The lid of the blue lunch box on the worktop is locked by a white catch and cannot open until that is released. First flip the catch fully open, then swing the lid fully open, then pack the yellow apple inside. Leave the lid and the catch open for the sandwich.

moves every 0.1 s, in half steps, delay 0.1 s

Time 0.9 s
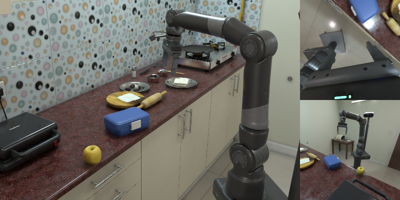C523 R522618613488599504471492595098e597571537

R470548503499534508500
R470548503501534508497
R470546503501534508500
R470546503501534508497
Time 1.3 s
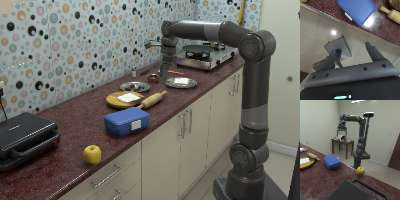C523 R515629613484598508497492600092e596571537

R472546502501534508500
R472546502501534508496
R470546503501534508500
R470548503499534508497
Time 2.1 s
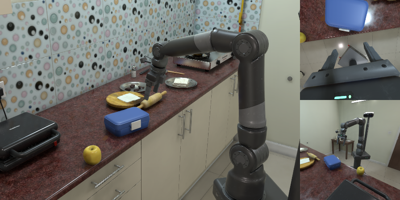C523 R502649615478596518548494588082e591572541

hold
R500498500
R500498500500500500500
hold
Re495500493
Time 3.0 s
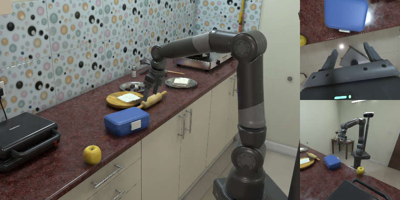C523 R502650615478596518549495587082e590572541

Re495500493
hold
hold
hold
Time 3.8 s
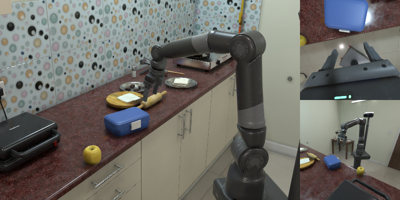C523 R502650615478596518550495587082e588572539

Re490500489
hold
Re488502486
Re483502482
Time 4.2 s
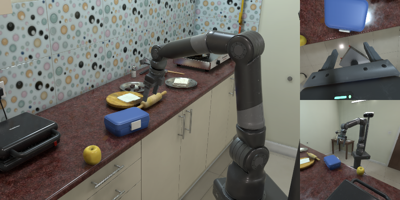C523 R502650615478596518549495587082e587572537

Re481502479
Re476504475
Re469506468
Re464508465
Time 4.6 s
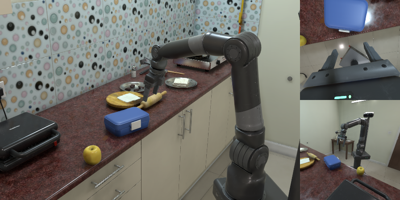C523 R502650615478596518549494587082e582573533

Re460510462
Re456514460
R500498500e451518459
Re447520459
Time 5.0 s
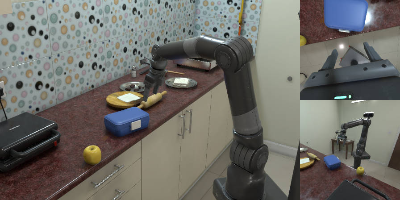C523 R502650615478596518549494587082e573575525

Re447524459
R502500500500502500500e446526462
Re444530464
R494508501500506502497e445532470
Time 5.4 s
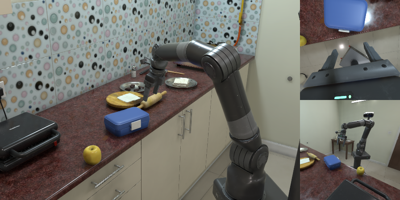C523 R502650615479596519550494587082e562580516

R482528503501520506500e448530478
R472546504501532508500e449532482
R468554505499534508496
R467560507499532508494
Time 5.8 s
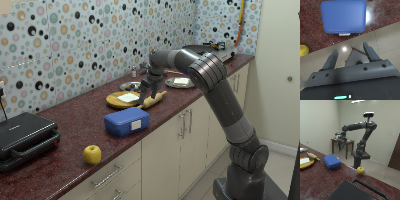C523 R497658615478595522564497577076e550587511

R467570511501530506500
R472568512501524504500
R481554511501512504500
R491534509
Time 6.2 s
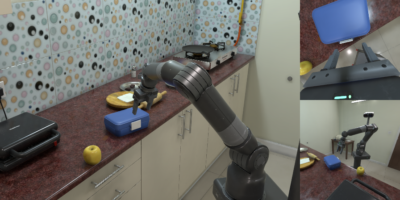C523 R491672618479594526578500563073e538594510

R497516505
hold
hold
hold
hold
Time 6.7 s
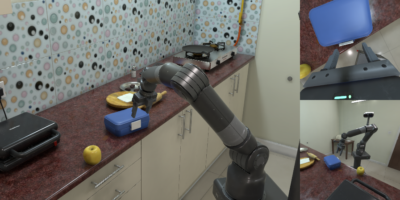C523 R490675619478594526578500563073e536596511

R493510495500500500497
R486522490500498500496
R482530491
R485530496
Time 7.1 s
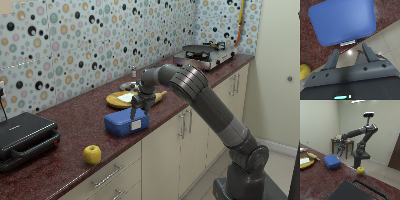C523 R489678618478594526577500563073e536596511

R490528502
R492524503
R495520505
R497518505
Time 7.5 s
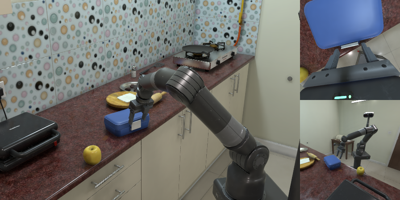C523 R486685618478594526577500563069e533598512

R499510504
hold
hold
R500500500500500500484
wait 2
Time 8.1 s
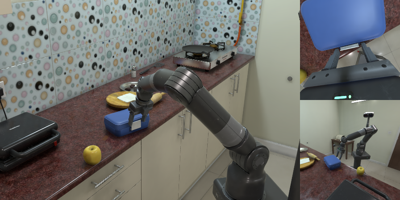C523 R486687618478594526577500564069e531599513

hold
hold
hold
hold
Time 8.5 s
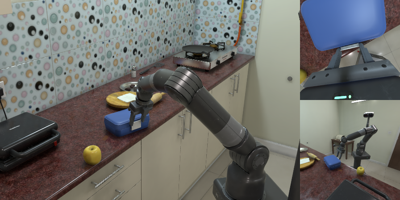C523 R486687618478594526577500564056e531599513

hold
R502500498509500505497
R503502495516500512500
R503502493523498519500
R505504493525498520500
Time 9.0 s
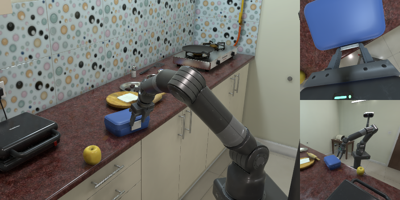C523 R486687618472590534577500564057e534598511

R507508491523500521500
R507510491523500519500e562452521
R508514489516500512500
R512520486507500505500
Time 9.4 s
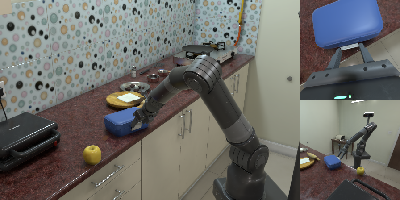C523 R487688616460577549577500563057e547589511

R514528486
R512532488
R507532493
R503532495
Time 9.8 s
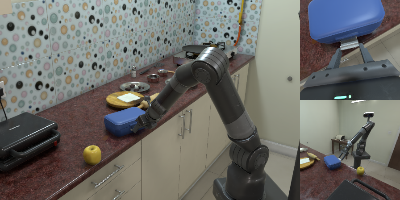C523 R490693613458575550577501564057e553584517

R502526500
R500516502500500500525
hold
hold
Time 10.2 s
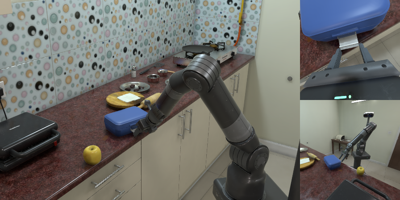C523 R490697613458575551577500564057e546589513

hold
hold
R500500500
hold
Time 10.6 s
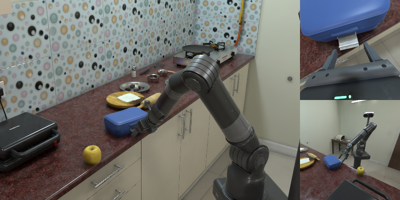C523 R490698613458575551577500564082e545589513

hold
hold
R498498500493500495500e523478533
R493486505491498491500e539466555
R486472514489498492500e512488523
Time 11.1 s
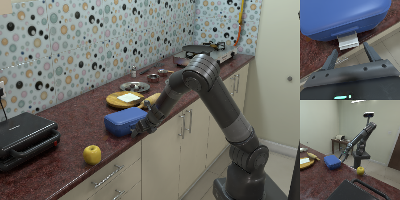C523 R490698613460577549577500564082e547587515

R486468514484500488500e468524477
R490470516483500484500e450538465
R488474516486500486500e455534483
R486484516491502491500
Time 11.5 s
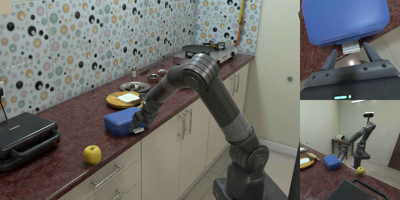C523 R487692616466585540577500564082e544589515

R488492516495500497500
R491498509
R497500505500500500500
hold
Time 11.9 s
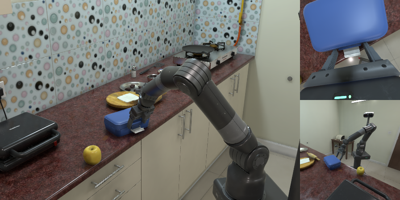C523 R485690619470588536577500564082e539593515

R500500500500500500487
hold
hold
hold
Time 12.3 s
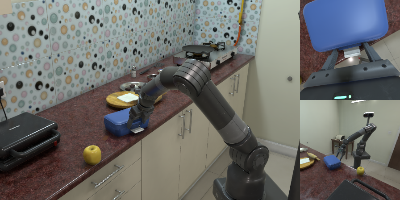C523 R485690619470588536577500564079e538593515

hold
hold
R500488500
R498474502
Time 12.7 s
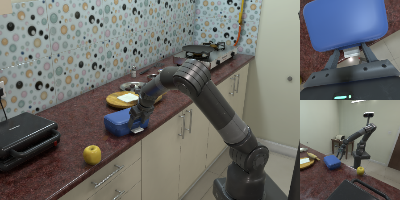C523 R485689619470588536577500564070e538593515

R495456507
R492442511498500498500
R486434516
R479432523497500496500
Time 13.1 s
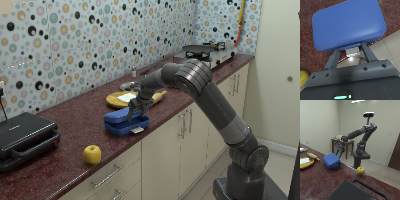C523 R483679621471589535577500564070e540592514

R472432531495500497500
R469436537493500495500
R466444544493500493500
R461452546493500493500
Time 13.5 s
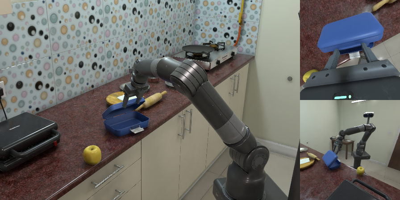C523 R477665628474591531577500564070e536594518

R455458551491500493500
R452466556491500491500
R452476558488500490500
R450484556488500490500
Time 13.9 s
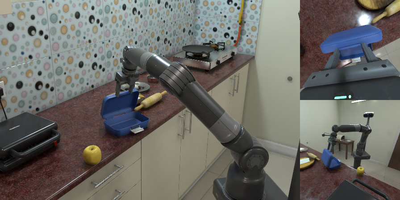C523 R468656639480595524577500564070e527601533

R454492554488500490500
R459498549488500490500
R469502537491500493500
R480504525493500495512
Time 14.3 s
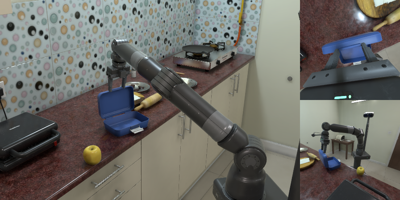C523 R459655651488598515577500564070e520612556

R488502512
hold
hold
hold
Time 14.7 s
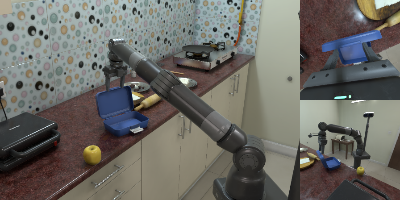C523 R457656653489599512577500564080e519617564

hold
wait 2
R513492482500500500515
R524490460500498500519
R517498429503494504500e508458408
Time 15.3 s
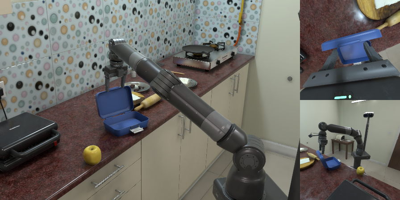C523 R458655651489599513577500564082e519616562

R506512406503490506521e511456389
R496516391503486506500e522458389
R492520392503486506512e529462398
R489522390503486508500e532466406
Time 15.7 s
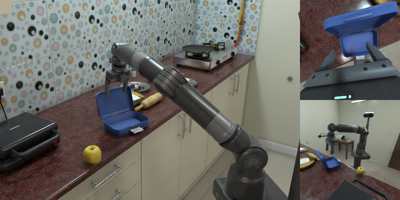C523 R459657632485598513572502569101e522606540

R490522392503486508500
R490522392503486508500
R490522392503486508503
R489520390501486506500
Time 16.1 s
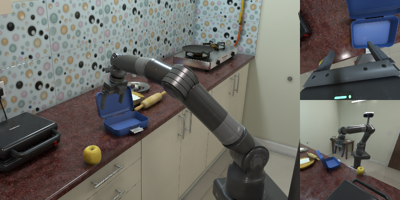C523 R457662609477596514564504577104e530599520

R489520390501486506500
R490522392503486508500
R490522392503486508500
R490522392503486508500e542492445
